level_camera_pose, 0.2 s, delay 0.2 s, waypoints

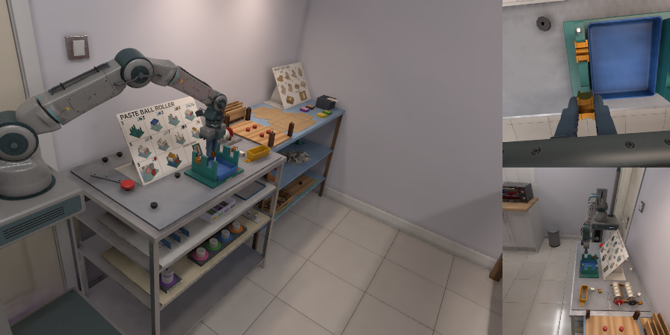R -89 651 1279, -1 100 0, 59 1 81, 19. Base. Camera 804, 6 48 88, 99 -12 0
R478663570499600500559501581019 B500500500

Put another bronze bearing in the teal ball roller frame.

R477666570499600500559500581000 B500500501
